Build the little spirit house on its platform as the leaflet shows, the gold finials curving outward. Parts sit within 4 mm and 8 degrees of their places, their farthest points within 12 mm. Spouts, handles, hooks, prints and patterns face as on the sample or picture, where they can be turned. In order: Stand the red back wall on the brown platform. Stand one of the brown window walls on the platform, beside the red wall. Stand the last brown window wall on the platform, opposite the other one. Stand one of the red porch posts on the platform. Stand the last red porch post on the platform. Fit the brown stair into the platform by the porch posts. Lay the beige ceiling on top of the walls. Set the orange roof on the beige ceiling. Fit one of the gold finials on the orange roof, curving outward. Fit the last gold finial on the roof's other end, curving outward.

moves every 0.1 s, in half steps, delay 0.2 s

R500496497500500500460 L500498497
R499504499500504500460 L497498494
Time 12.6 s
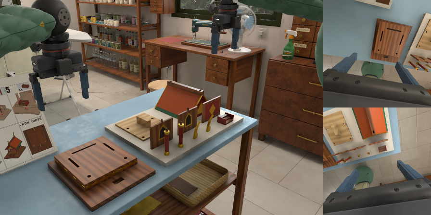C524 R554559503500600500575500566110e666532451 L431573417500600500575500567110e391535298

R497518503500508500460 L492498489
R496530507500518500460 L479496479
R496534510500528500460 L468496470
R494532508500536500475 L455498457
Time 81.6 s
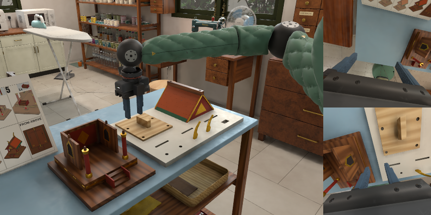C524 R472607468500600499573501569042e599544471 L383573375500600500575500567110e382546251

R519544599
R518538592
R514530568
R508518545
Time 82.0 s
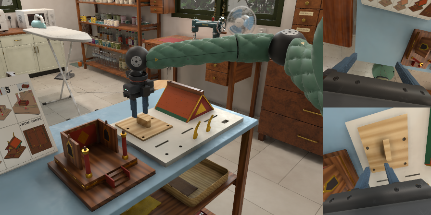C524 R475617490500600499573501569042e601550473 L383573375500600500575500566110e382546251

R504506518
hold
hold
hold
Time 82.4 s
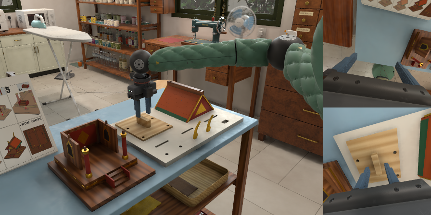C524 R477622500500600499573501569042e601553474 L383573375500600500575500566110e382546251

hold
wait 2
R500498497
hold
hold
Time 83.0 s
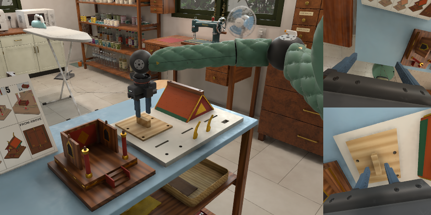C524 R477622500500600500573500569042e601553474 L383573375500600500575500566110e382546251

hold
R503506497500498500500
R503516497
R504532499
R503538500
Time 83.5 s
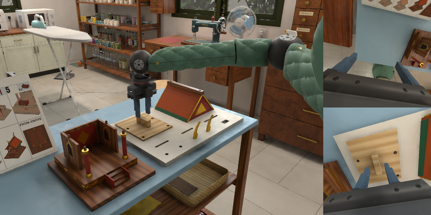C524 R477623500500600500572500569042e601553474 L383573375500600500575500566110e382546251

R501536499
R501524499
R501510499
R503500500501500499500
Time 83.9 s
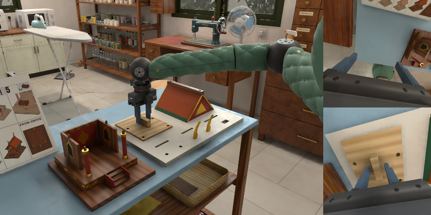C524 R477629500500600500572500569042e600557474 L383573375500600500575500567110e382546251

hold
R501496499500500500460
R501496499500500500460
R501496499500500500460
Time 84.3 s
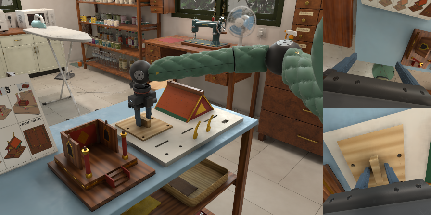C524 R477632500501600500572500569042e600557474 L384573375500600500575500566110e382546251

R501496499500500500479
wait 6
R503496500
hold
hold
hold
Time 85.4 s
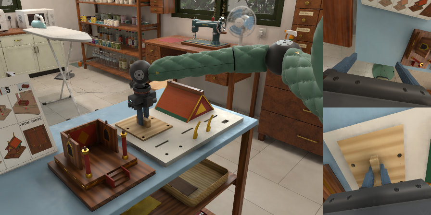C524 R477632500501600500572500569018e600557474 L383573375500600500575500566110e382546251

R501484499e484496498
R500468497e486488497
R494442489e484480496
R489422477e479478496
R480410460e473470493
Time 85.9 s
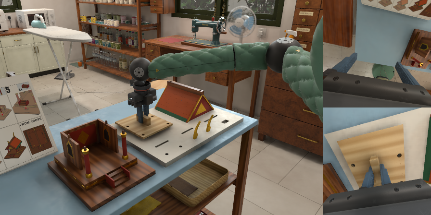C524 R477628500501600500572500569018e600556474 L383573375500600500575500566110e382546251

R471410445e463466491
R462420433e456466490
R457424425e451468490
R454432419e446472488
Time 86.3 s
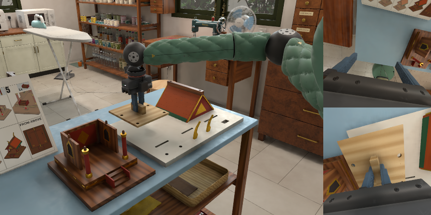C524 R472611491501600500572500569018e598548472 L383573375500600500575500567110e382546251

R454438416e442472487
R451444413e441474486
R454448413e438478485
R451452411e435478483
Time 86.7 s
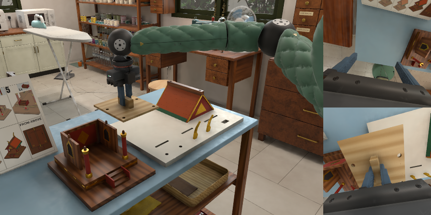C524 R462598475501600500572499569018e590540470 L383573375500600500575500566110e382546251

R450456412e432476480
R450462409e429480480
R450474409e427488480
R454494416e431496481
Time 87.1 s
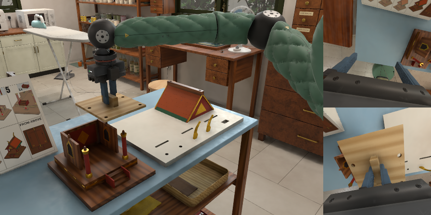C524 R453590459501600500572499569018e579534466 L383573375500600500575500566110e382546251

R461514429
R475534452
R487548473
R497544489
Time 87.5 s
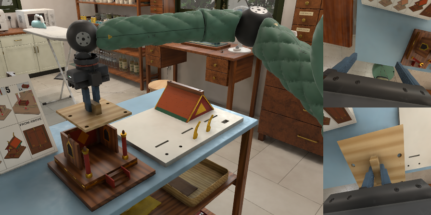C524 R442590440501600500572499569018e568531462 L383573375500600500575500566110e382546251

R501528496
R504510499
hold
hold
